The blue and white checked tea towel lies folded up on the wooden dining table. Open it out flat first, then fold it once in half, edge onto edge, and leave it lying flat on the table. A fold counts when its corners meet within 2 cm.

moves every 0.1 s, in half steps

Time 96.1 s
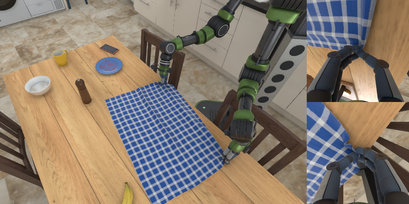C550 R519715471502599514523486596000t500493645i512504646m488505646e599646519 L589715340477595477587531540000t500506645i512496646m488496647e623658425

R503498502
Rt500524485 Lt500475485i500517491m500522488
Rt500515491i500489494m500490494 L503500502t500484490i500509494m500513492
R502496504t500496498i500508499m500507499 L507502504t500504498i500492499m500494498
R504496505t500481500i500518500m500521500 L509502504t500518500i500484500m500483499
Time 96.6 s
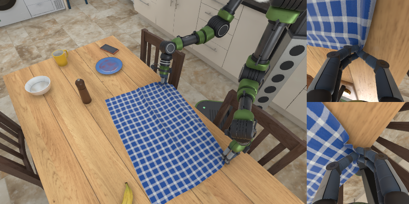C550 R519715471502599514523486596000t500493645i512504646m488505646e599647519 L590715341477595477587531540000t500506645i512495646m488495647e623658425

R503496507t500477501i500523501m500524501 L509500504t500524501i500477501m500478500
R503496507t500479501i500521501m500520501 L509496504t500523502i500480502m500478501
Rt500490500i500512500m500510500 L508498506t500520501i500488501m500488500
R502498504t500494500i500504500m500503500 L510502507t500517501i500496500m500495500
R502498504 L510502507t500516501i500499500
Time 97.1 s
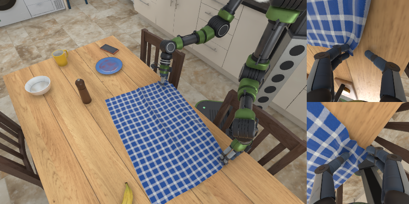C550 R519714472502599514523486596041t500471645i512528646m488528646e599647520 L591714341477595477587531539037t500526644i512472647m488472646e623658426

R504498505t500498501 L510502507t500514502
R504498505 L510502507
R503498507 L510504507
R503498507 L512504508t500510502
R503498507t500501500 L512504508t500509502
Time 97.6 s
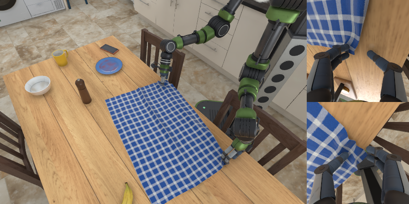C550 R519714473502599514523486596043t500468646i512528647m488528646e600647520 L593713342477595477587531539042t500531644i512472646m488472646e624658427

Rt500502500 L512504508t500509503
R502498504 Lt500508503
R502496504t500502500 L507502504
R500478500 L505484503497498508500t500508502
R498454496 L500462500493496514500
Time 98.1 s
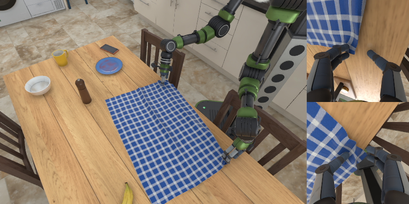C550 R520713474502599514523486596040t500471646i512528647m488528646e600648521 L594713342476594477586531540044t500533647i512472646m488472646e624658428

R500438486499498502500 L480444487487492523500t500504501
R505438475497494501500 L454440471484488528500t500495499
R512456460496488499500 L425458454485482529500t500492498
R519476447497482498500 L403478444488478525500t500492498
R523490441494480498500 L389494439492474523500
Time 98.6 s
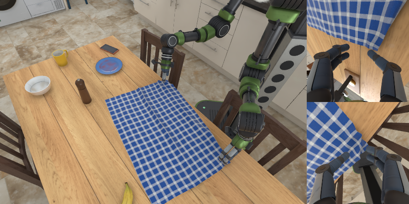C550 R521703467501599512518488598040t500471646i512528647m488528646e599647518 L582703335463586465575550544042t500531646i512472646m488472646e623658426

R527496439494480498500 L381498444496472524500
R531496439494480498500 L378496451498470525500
R534496439494480498500 L374494461499468526500
R534496439493478500500 L373494470504466527500
R535498437493478500500 L370496478506464526500
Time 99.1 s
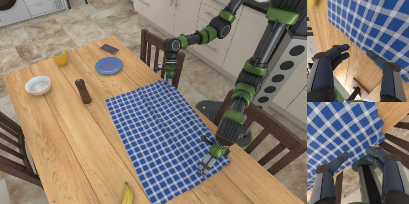C550 R527702453501600508502492600040t500471646i512528647m488528646e600645514 L555703324458578454552562558040t500529645i512472646m488472646e614656413

R537500438493480500500 L371496487510464524500
R539500439492480497500 L372498496513462523500
R539500442492480497500 L375498507517462521500
R541500443492480497500 L379500515518462520500
R543502444494482498500 L384500525521464519500
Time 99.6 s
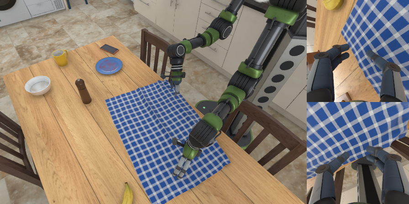C550 R535703440501600503486497599040t500471646i512528647m488528646e600644509 L526703323459576450523561576040t500529645i512472646m488472646e602651403

R541502446493482500500 L388500533522464517500
R542502449493482500500 L394502542524464514500
R541504450491482499500 L397502549527464511500
R542504451492484497500 L401504556528464509500
R541506453494484498500 L405502562529466510500
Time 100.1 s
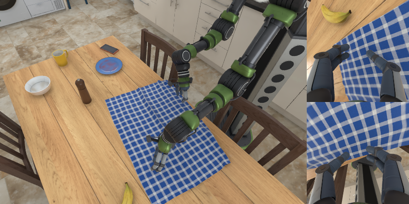C550 R543704428502600498473502596040t500471646i512528647m488528646e601643504 L503704332466582454494547588040t500529645i512472646m488472646e589645399

R543504454494484498500 L412504569530466509500
R542504456494484498500 L416502574531466504500
R542504459494486498500 L423502578531468501500
R541506460494486498500 L428500582531470501500
R538506465494488498500 L437500578529472500500
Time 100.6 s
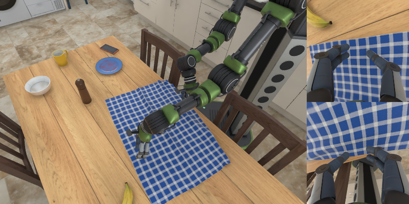C550 R552705418503600494462507592040t500471646i512528647m488528646e603641500 L484705348474590466470526592040t500529645i512472646m488472646e576638398

R536504469494488498500 L447496575527476499500
R531502475496490499500 L455496566523480498500
R527502477496492499500 L462496559521482497500
R521500483496494499500 L470496548517486500500
R518500488 L477496538513488499500
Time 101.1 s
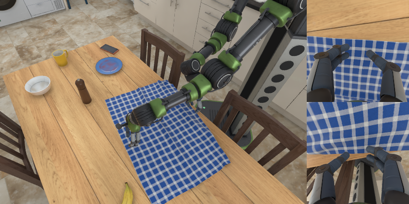C550 R558706411505599491456510589040t500471646i512528647m488528646e604640498 L474705363480596479456511589040t500529645i512472646m488472646e568633399

R512500493498496499500 L488496525507492500500
R507500497500498500500
hold
hold
hold
L502498501
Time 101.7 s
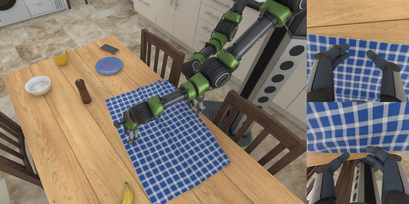C550 R559706410505599491454511588040t500471646i512528647m488528646e604640497 L472705366481596481452508588040t500529645i512472646m488472646e567632400

hold
R503504502505500503500 L498506499498500503500
R504512501510500507500 L497514498497500508500
R507518500515500510500 L495522497495500511500
R507522500517502511500 L496526495494500513500
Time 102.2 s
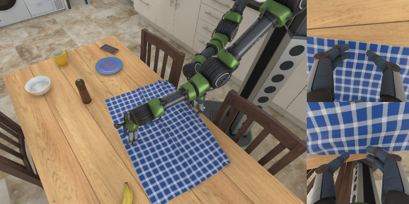C550 R560709410501600497454503589040t500471646i512528647m488528646e604639495 L471708365477595479452507587040t500529645i512472646m488472646e567632400

R504526501 L497532498
R503532502507500504500 L498534499497500505500
R502530504 L500530500
R503526502 L502524501
R502514501 L502512501
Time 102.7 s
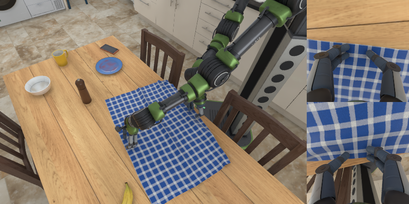C550 R560715410499600501454498589040t500471646i512528647m488528646e604637492 L470715364473594478452507587039t500528645i512472646m488472646e565630399

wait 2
Lt500501501
hold
Rt500503500i500497500m500497500 Lt500498501i500503500m500503500
R501504503t500505500i500495500m500496500 Lt500496500i500505500m500505500
Ri500495500m500496500 L506504502
